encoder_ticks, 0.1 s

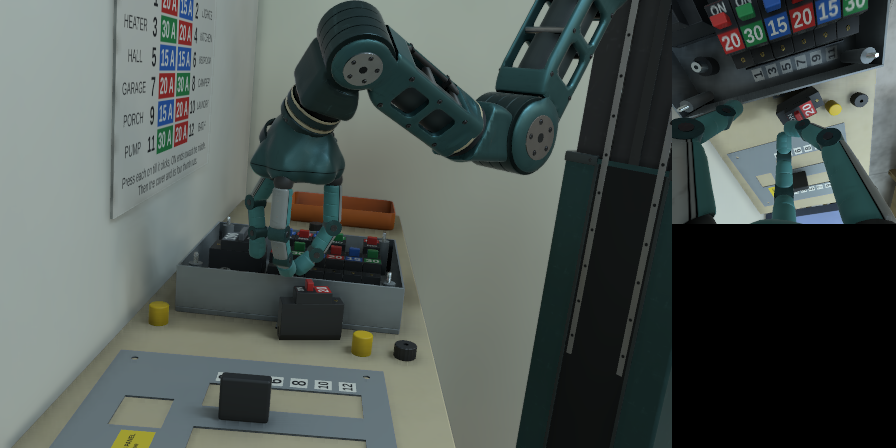R joints -1 22 93 -42 -106 -110, 497 -63 90, -1 1 -100, -9 100 1, 36, tips 0 -62 152, 8 4 152, -8 4 153. Torso joints 763. Base. Camera 901 513 300, -61 -76 -23, -79 60 10
2039,2297,3105,1576,838,800,36,0,-62,152,8,4,152,-8,4,153,763,0,0,2048

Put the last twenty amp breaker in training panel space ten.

2039,2300,3096,1579,839,798,36,0,-62,152,7,3,152,-7,4,152,763,0,0,2048
